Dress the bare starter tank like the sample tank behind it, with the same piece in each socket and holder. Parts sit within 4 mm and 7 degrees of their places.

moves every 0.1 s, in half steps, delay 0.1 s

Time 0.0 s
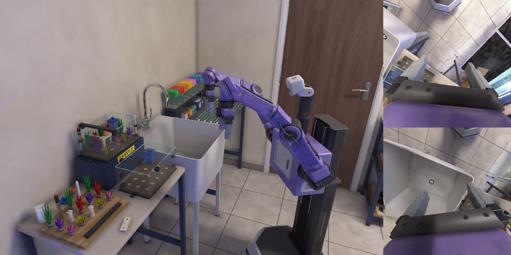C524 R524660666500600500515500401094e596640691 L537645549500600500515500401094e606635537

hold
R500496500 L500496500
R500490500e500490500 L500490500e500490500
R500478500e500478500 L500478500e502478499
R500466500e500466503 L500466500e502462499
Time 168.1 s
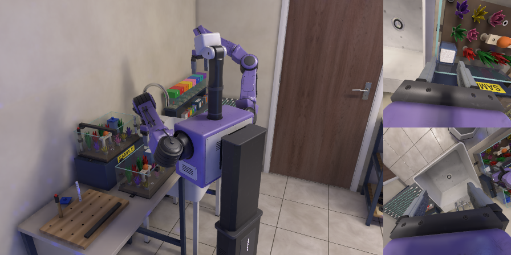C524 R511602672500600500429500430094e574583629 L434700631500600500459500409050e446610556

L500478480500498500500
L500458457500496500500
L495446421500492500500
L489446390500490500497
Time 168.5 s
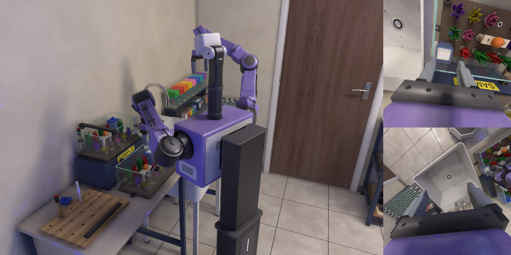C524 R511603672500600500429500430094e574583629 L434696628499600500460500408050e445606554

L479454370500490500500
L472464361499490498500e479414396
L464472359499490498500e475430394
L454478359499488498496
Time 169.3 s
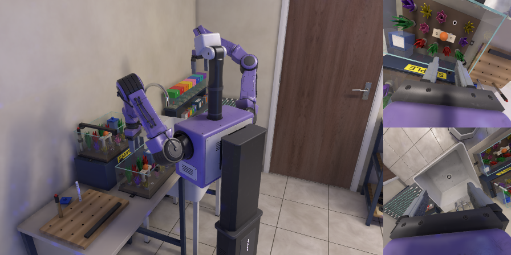C524 R511602672500600500429500430094e573583629 L421686585499600501472501404040e440581522

L407502385499488498500e465500414
L398506392497488500497e464508422
L388512399497488500500e462516433
L381516407497488500500e459524446
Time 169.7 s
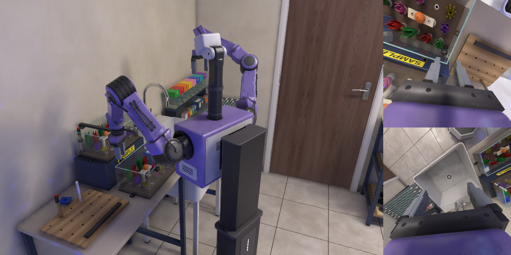C524 R511602672500600500429500430094e574583629 L403686564500600501479501402034e433580504

L376520419498488501500e455534457
L372526427498490501500
L367532438498490501500
L364538447498490501497
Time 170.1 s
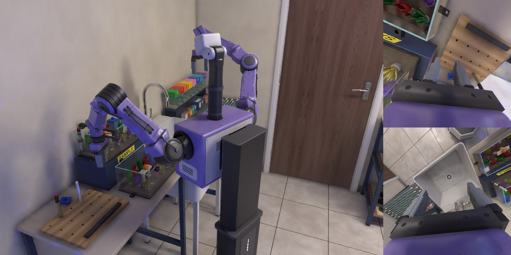C524 R511602672500600500429500430094e574583629 L383690552501600501485501401034e425587497

L363544458498490501500
L363550468498490501500
L365560477498490501500
L368568485500490503500
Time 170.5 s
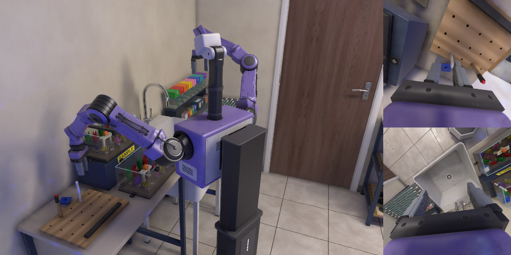C524 R511602672500600500429500430094e574583629 L363696547501600500490500400031e417595499

L376580492500490503500
L386592499500490503500
L407610503500492503500
L431622505500494503500
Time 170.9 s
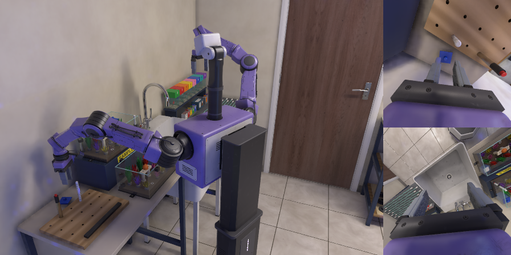C524 R511602672500600500429500430094e574583629 L341712546501600500497500400031e407620509

L461616505
L482598503
L494564502
hold
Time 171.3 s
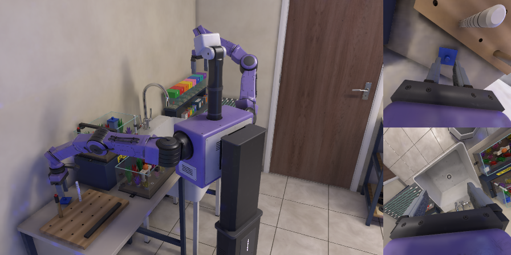C524 R511602672500600500429500430094e574583629 L336727546501600499498499400031e406636515

hold
hold
hold
L502512499500498500500
L502522499
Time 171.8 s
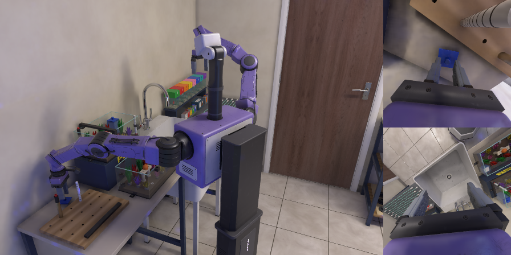C524 R511602672500600500429500430094e573583629 L336730546500600500498500400031e406640515

L503530500
L502528499
L500518500
hold
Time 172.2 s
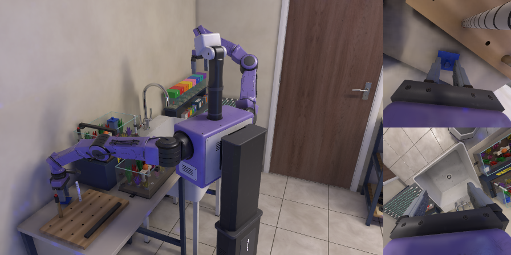C524 R511602672500600500429500430094e573583629 L336734546500600500499500400031e406644516

hold
hold
L500500500500500500478
hold
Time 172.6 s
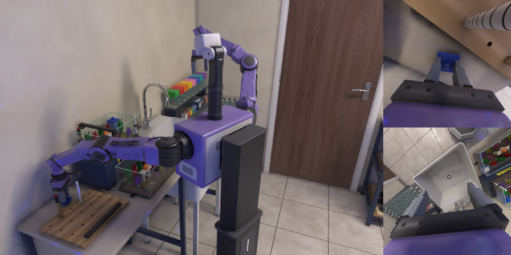C524 R511602672500600500429500430094e573583629 L336735546500600500499500400031e406645516

hold
hold
L500496500
L500470500500500500494
L500438500500500500504
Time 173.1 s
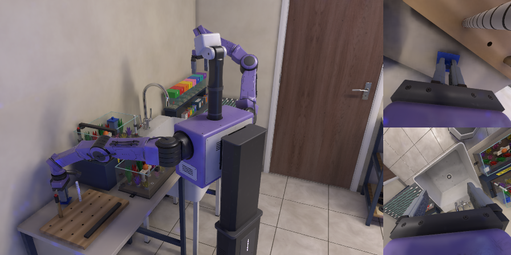C524 R511602672500600500429500430094e573583629 L336735546500600500499500400015e407645516

L502400499
L506374498e499392466
L525364496502502499500
L548366494502506499500
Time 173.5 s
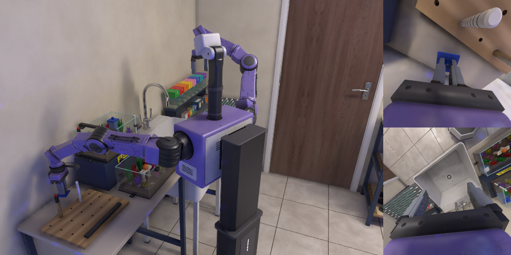C524 R511602672500600500429500430094e573583629 L336722546500600500499500400015e406632513

L575380493499508498500
L598394493499508498500
L616412497499508498500
L625424503499508498500e556394445
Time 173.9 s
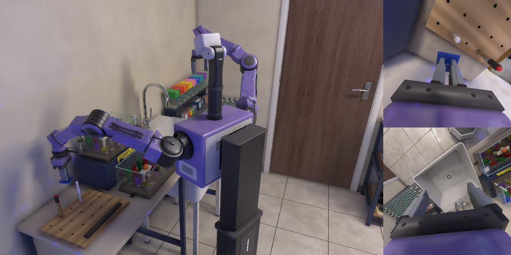C524 R511602672500600500429500430094e574583629 L348699545499600500495500400015e412604501

L631438511499510498500
L635446518499510498500
L637456529499510498500
L637460539499510498500
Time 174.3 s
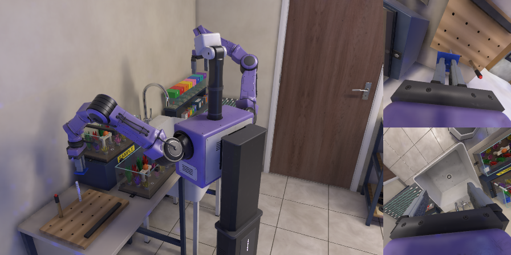C524 R511602672500600500429500430094e573583629 L370689547499600500489500401015e422589495

L636468550500510497500e554448504
L632472558500510497500e548458514
L628480569500510497500e543466527
L622484578499512498500e541472544
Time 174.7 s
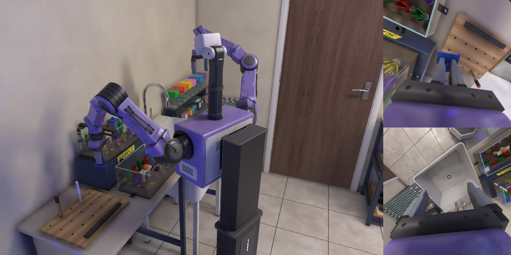C524 R511602672500600500429500430094e573583629 L389684554499600500484500401015e429582496

L616488590499512498500e536480558
L611492599499512498500e532488569
L604498607500512497500e528496579
L594502614502512499500e525504586
